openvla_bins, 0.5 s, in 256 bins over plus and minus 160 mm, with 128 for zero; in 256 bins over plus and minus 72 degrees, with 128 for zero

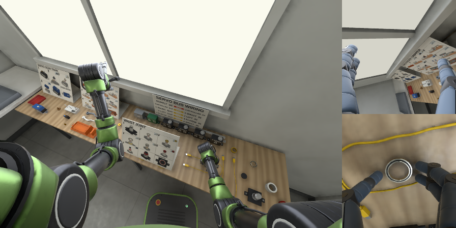R 270 368 966, -1 58 81, -90 -36 25, 53, tips 0 -36 146, 12 34 146, -12 34 146. L -372 -217 773, -22 -48 85, 10 86 51, 126, tips 0 75 145, 12 -74 147, -12 -74 147. Base. Camera 1747, 0 -59 -81

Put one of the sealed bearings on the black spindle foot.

128 128 128 128 128 128 44 128 139 129 128 117 128 128 117 128 128 128 128 128 128 128 255 128 128 128 128 128 128 128 128 128 128 128 128
